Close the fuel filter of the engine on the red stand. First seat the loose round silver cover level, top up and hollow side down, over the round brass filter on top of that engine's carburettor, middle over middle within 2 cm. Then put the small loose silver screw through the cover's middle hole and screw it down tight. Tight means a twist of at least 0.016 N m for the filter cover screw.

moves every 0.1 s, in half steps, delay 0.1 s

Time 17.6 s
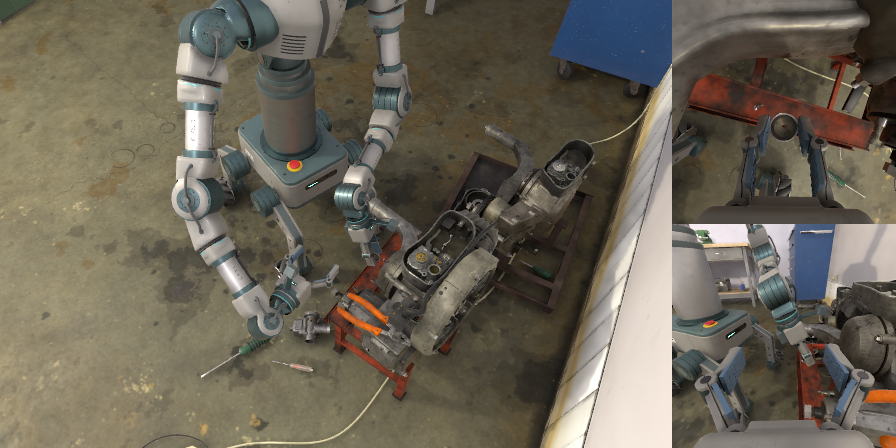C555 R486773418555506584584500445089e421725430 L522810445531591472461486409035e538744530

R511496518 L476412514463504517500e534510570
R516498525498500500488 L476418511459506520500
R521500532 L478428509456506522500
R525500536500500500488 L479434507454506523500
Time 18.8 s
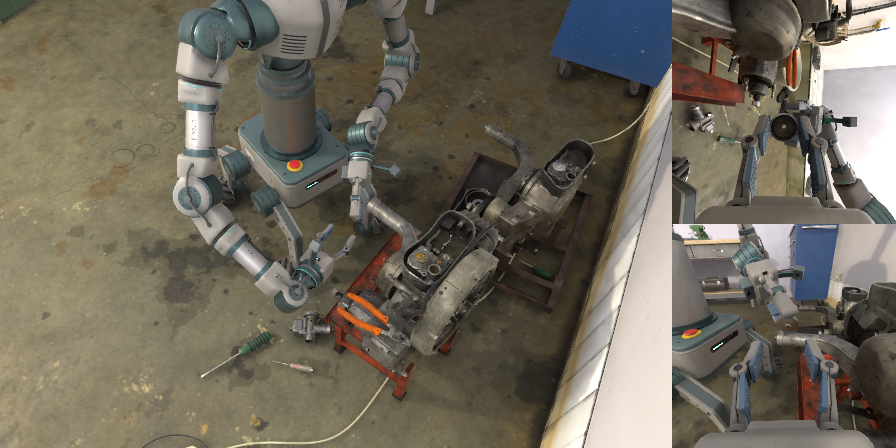C555 R500774436554507584584500446053e419731436 L510770450490537408480408466035e548745574

R501498504 L498488502
hold
hold
hold
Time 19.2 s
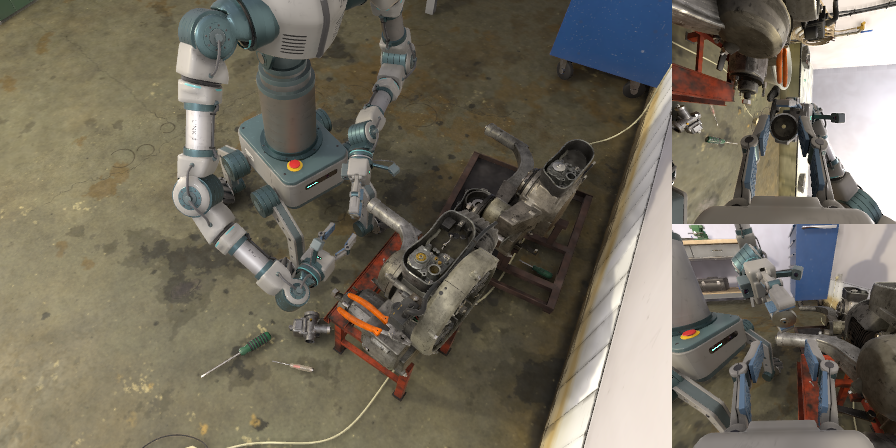C555 R500775437554507584584500446053e419731436 L510768451488532406482406470035e545745577

hold
hold
R500498500
hold
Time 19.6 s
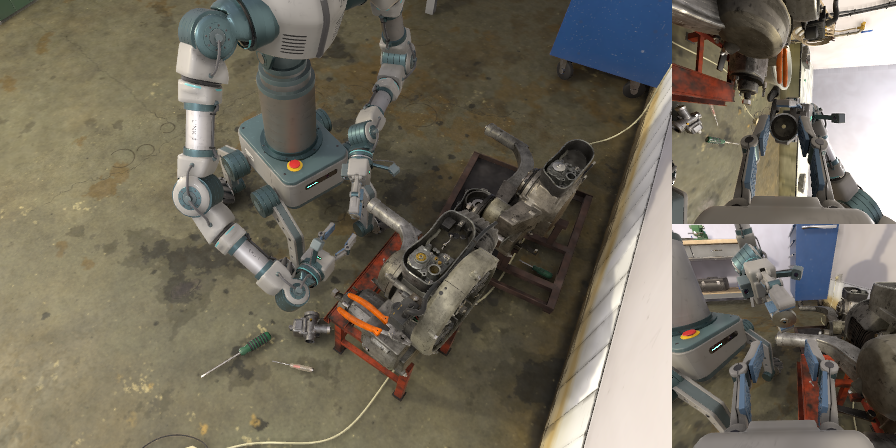C555 R500775437554507584584500446053e419731436 L510768451489532406482406470035e545745577

hold
R500496502
hold
R500496502500500500497
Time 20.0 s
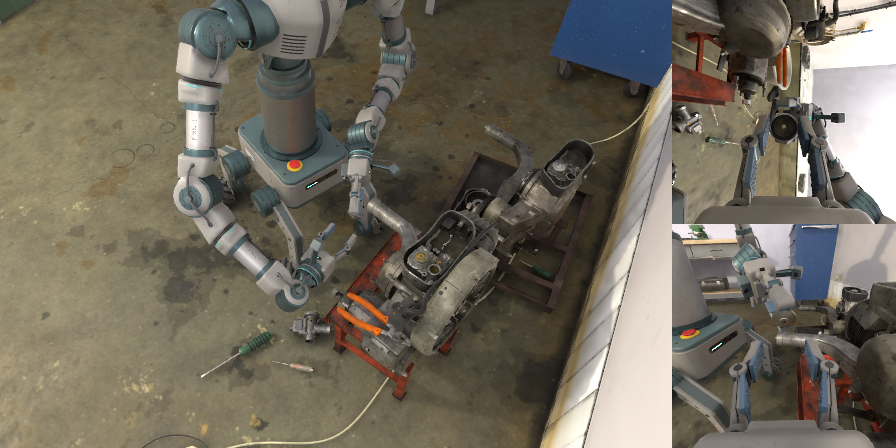C555 R500775436554507584584500446053e419731436 L510768451489532406482406470035e545745577

R503494507
R508492513502500500495
R514490524504500499500
R519488531
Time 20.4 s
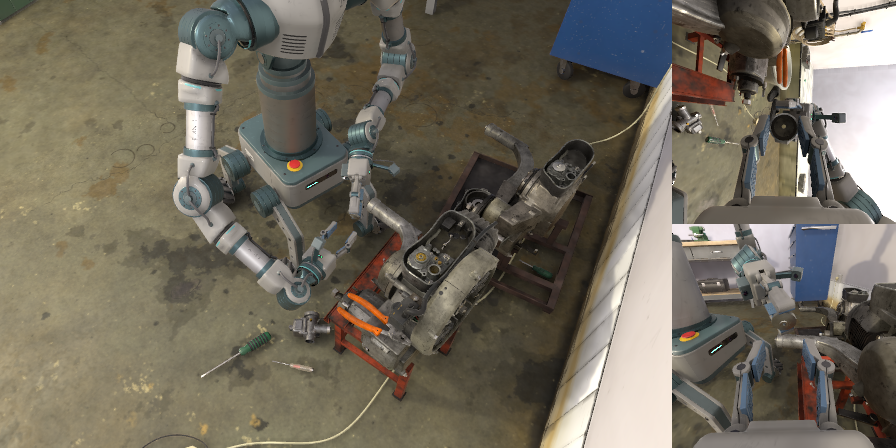C555 R501774438554506584584501446048e419731437 L510768451489532406482406470035e545745577

R520486529502500498500
R516486527502500498500
R513490522
R510492516
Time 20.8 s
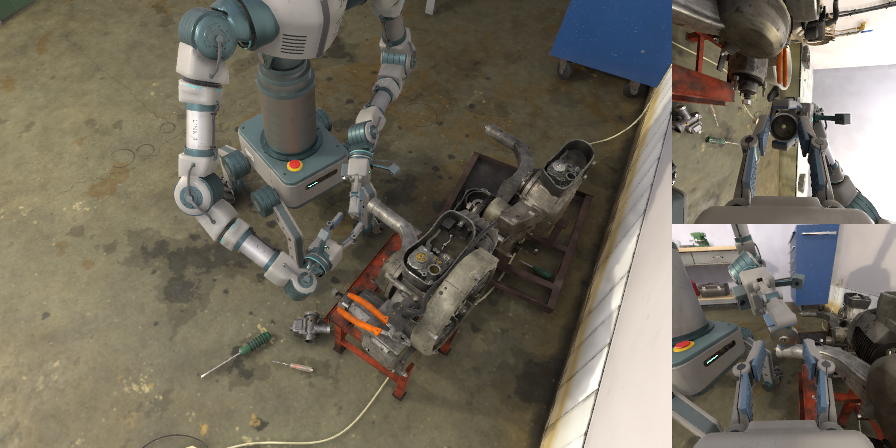C555 R505772444554504584584501446048e418733439 L510768451489532406482406470035e545745577

R507492509
R503492507
hold
hold
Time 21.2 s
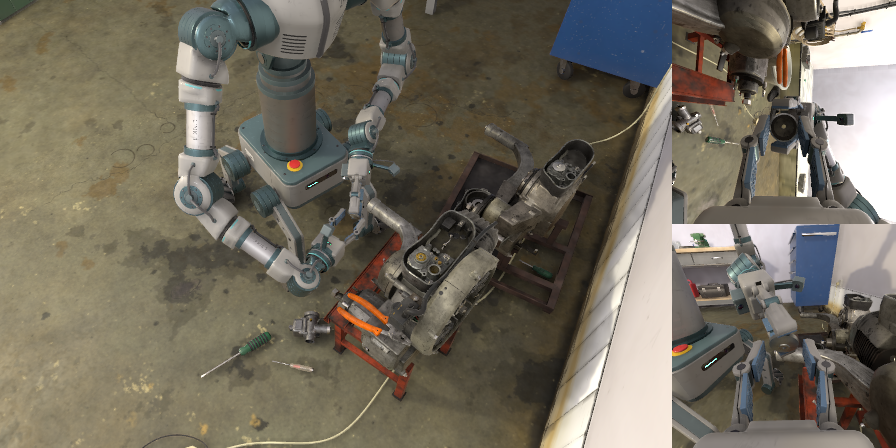C555 R507771446554504584584501446048e418733440 L510768451489532406482406470035e545745577

hold
R500498502500500500484
hold
hold
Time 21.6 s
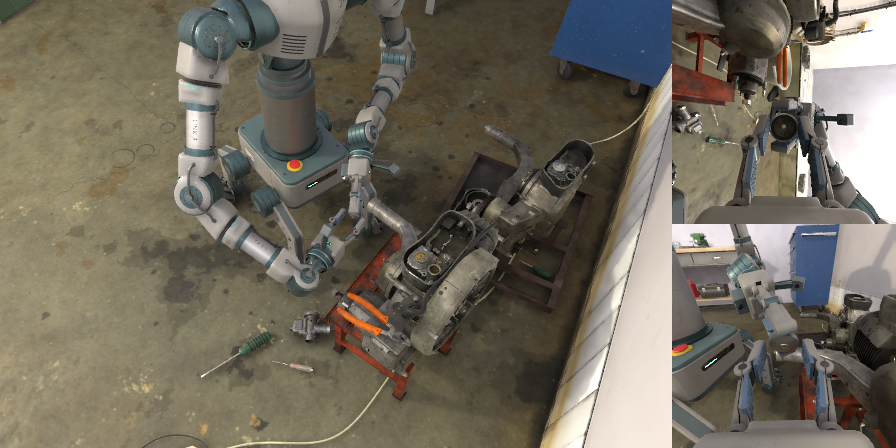C555 R507771446554504584584501446040e418733440 L510768451489532406482406470035e545745577

L500496502498500500500
R500496502
hold
R500496502500500500490
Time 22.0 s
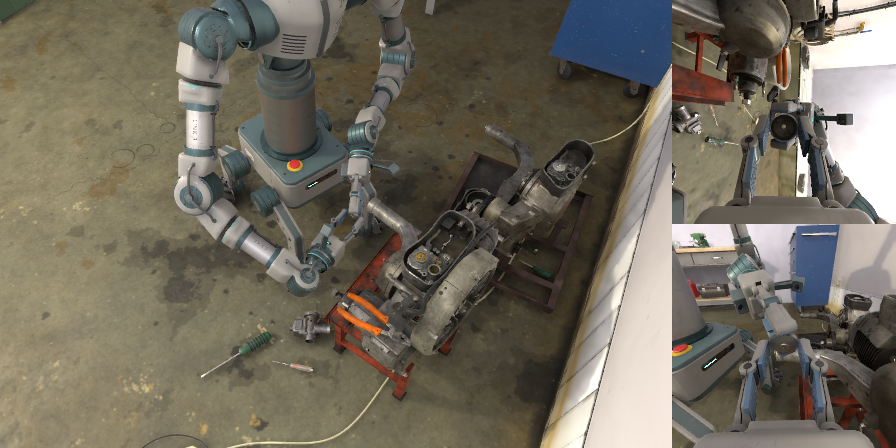C555 R507771446554504584584501446037e418733440 L510768451489532406482406471035e545745577

hold
hold
hold
hold
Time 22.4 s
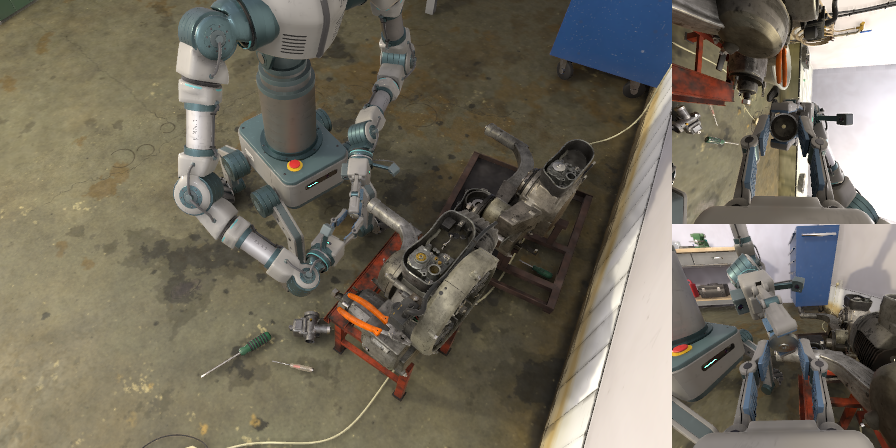C555 R507771446554503584584501446037e418733440 L510768451488531406482406471035e545745577

L500498500500500500515
hold
hold
hold
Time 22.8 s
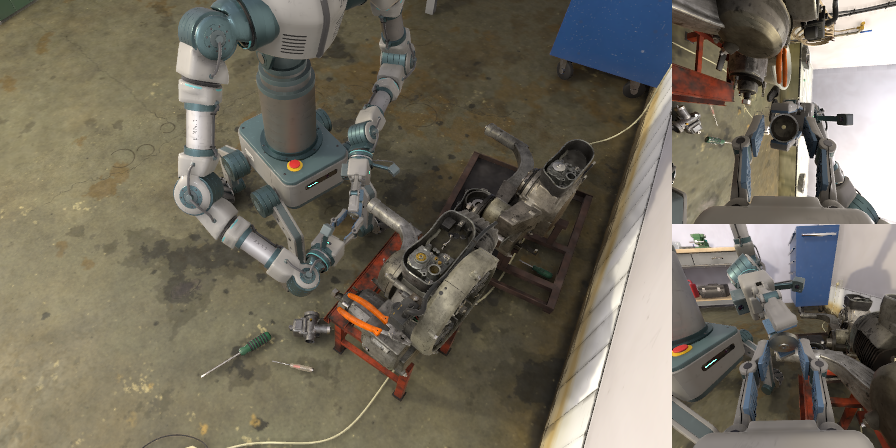C555 R507771446554503584584501446037e418733440 L510768451488532406482406471051e545745577

hold
hold
L503494507
R502496500498500500500 L506494511
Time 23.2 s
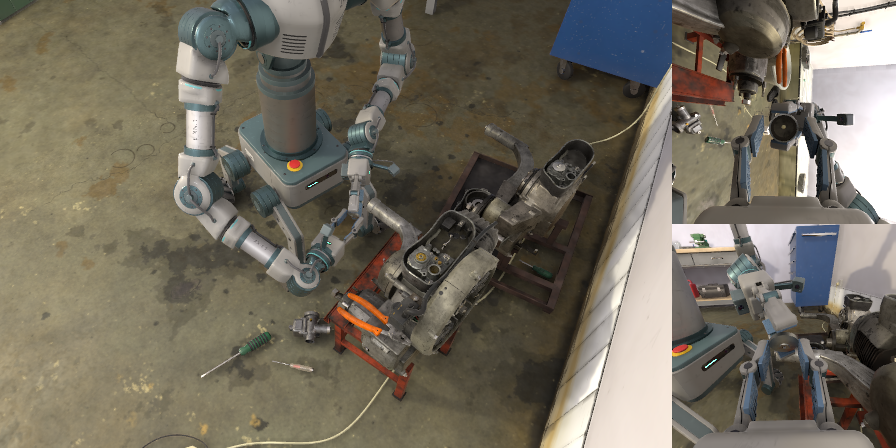C555 R507771446554503584584501446032e418733440 L510768451488532406482406471051e545745577

R503492494492496499506 L510496514504496503500
R501490492490496498500 L508498511505494505500
R501492496494498499500 L503498507504496503500
hold
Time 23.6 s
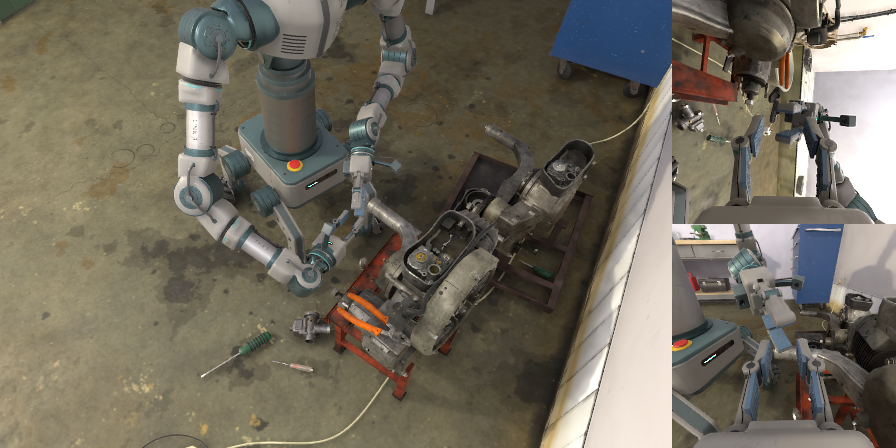C555 R507770445552507585585498448032e418732438 L511768453490534406484407468051e546744579

R500498502
R500496502
R500496502
hold
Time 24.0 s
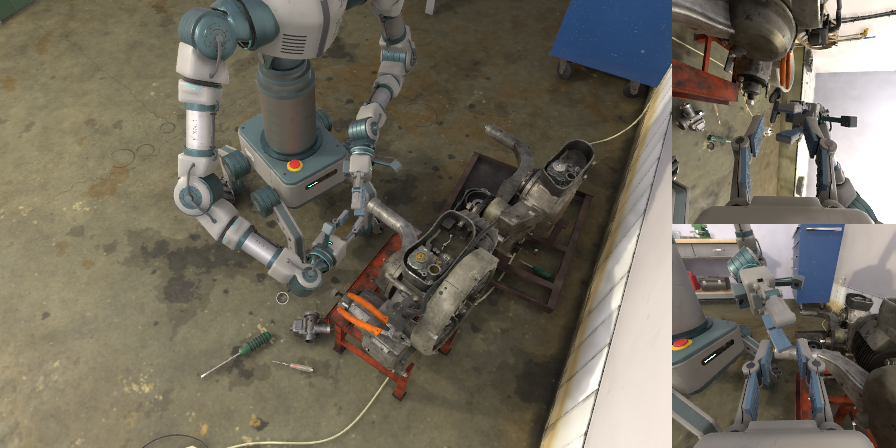C555 R507770445552507585585497448032e418732438 L511768453491534406484407467051e545744579

hold
hold
hold
hold
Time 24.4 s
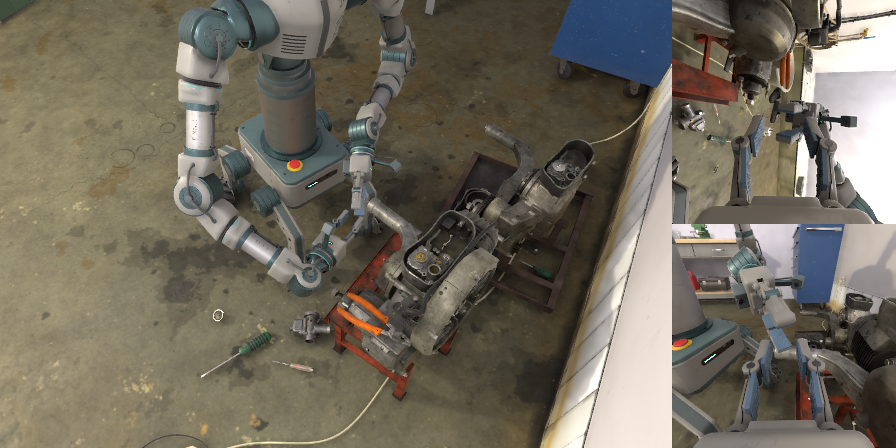C555 R507770445552507585585497448032e418732438 L511768453491534406484407468051e545744579

hold
hold
hold
hold
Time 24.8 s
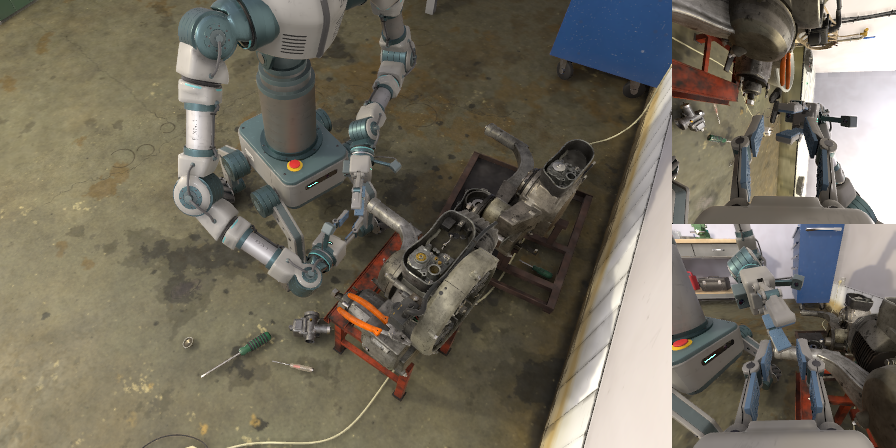C555 R507770445552507585585497448032e418732438 L511768453491534406484407468051e545744579

hold
hold
hold
hold
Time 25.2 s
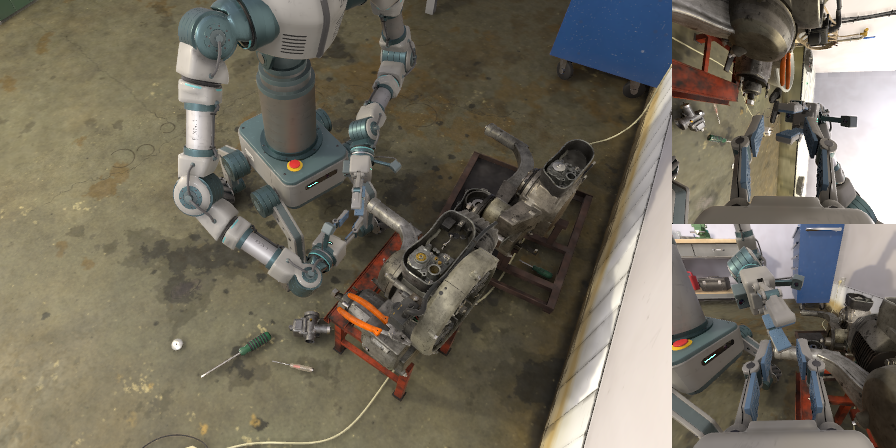C555 R507770445552507585585497448032e418732438 L511768453491534406484407468051e545744579

hold
hold
R496496497500500500505 L500506502504500499503
R493496495500500500510 L500514502511500496506
